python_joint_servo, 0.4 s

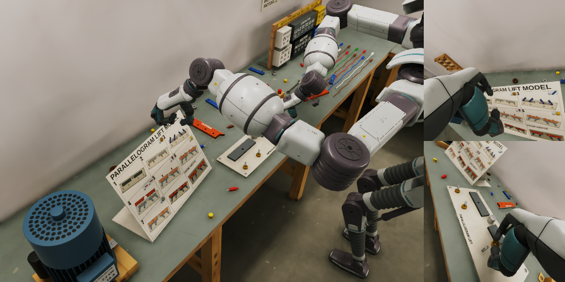R joints 118 15 -113 121 -143 64 -92, 527 188 67, 0 0 -100, 81 59 0, 7, tips 24 38 133, 27 75 135, 9 56 79. L joints 116 88 -75 94 65 -76 45, 662 739 345, 0 0 -100, -78 -63 0, 25, tips 24 -27 133, 25 -89 135, 9 -55 93. Torso joints 423. Base. Camera -4 1363 1085, 47 -58 -67, -78 -63 0
right.servo_j([2.052, 0.255, -1.974, 2.113, -2.497, 1.125, -1.597])
right.gripper.move(0.007)
right.move_thumb(0.024, 0.038, 0.133)
right.move_index(0.027, 0.075, 0.135)
right.move_middle(0.009, 0.056, 0.079)
left.servo_j([2.019, 1.538, -1.303, 1.634, 1.133, -1.322, 0.786])
left.gripper.move(0.025)
left.move_thumb(0.024, -0.027, 0.133)
left.move_index(0.025, -0.089, 0.135)
left.move_middle(0.009, -0.055, 0.093)
torso.move(0.423)
base.move(0.000, 0.000, 0.000)

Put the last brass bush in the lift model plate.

right.servo_j([2.049, 0.259, -1.999, 2.109, -2.507, 1.031, -1.682])
right.gripper.move(0.000)
right.move_thumb(0.025, 0.043, 0.131)
right.move_index(0.027, 0.069, 0.132)
right.move_middle(0.009, 0.055, 0.079)
left.move_thumb(0.025, -0.027, 0.133)
